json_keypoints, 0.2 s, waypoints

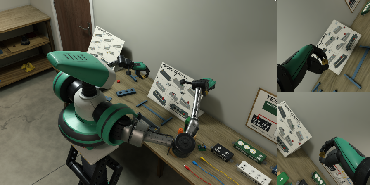R 594 -280 1288, 35 -3 -94, 88 34 32, 18, tips 15 29 125, 23 61 125, 6 63 125, -10 43 56, -22 42 51. L 560 195 1161, 34 -2 -94, -82 49 -31, 17, tips 16 -30 124, 24 -61 125, 6 -63 125, -10 -43 56, -22 -42 51. Base. Camera -512 -894 2232, 54 57 -62, 74 -68 2
{"right": {"points": [552.9, -277.0, 1401.0, 577.5, -286.9, 1282.4, 611.4, -273.7, 1294.5], "thumb": [14.7, 28.6, 124.8], "index": [23.3, 61.2, 125.2], "middle": [6.3, 62.8, 125.1], "ring": [-10.2, 42.6, 55.9], "little": [-22.1, 42.3, 50.8]}, "left": {"points": [519.5, 197.1, 1274.2, 545.4, 203.9, 1155.8, 575.5, 186.0, 1167.0], "thumb": [16.0, -30.2, 124.3], "index": [24.3, -61.0, 125.3], "middle": [5.6, -62.9, 125.1], "ring": [-10.5, -43.0, 56.1], "little": [-22.0, -41.7, 51.2]}, "base": [0.0, 0.0, 0.000]}

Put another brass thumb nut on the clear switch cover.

{"right": {"points": [552.8, -277.4, 1401.2, 584.2, -284.7, 1285.1, 604.4, -276.8, 1292.3], "thumb": [15.4, 37.0, 123.0], "index": [23.0, 58.1, 124.2], "middle": [6.1, 58.6, 123.7], "ring": [-10.6, 42.1, 56.5], "little": [-21.7, 42.3, 50.6]}, "left": {"points": [528.0, 217.7, 1278.8, 560.0, 222.8, 1162.8, 578.1, 211.9, 1169.4], "thumb": [16.5, -43.1, 120.4], "index": [22.7, -54.5, 123.4], "middle": [6.2, -58.4, 123.2], "ring": [-10.7, -43.3, 56.0], "little": [-21.3, -40.8, 51.9]}, "base": [0.0, 0.2, 0.000]}
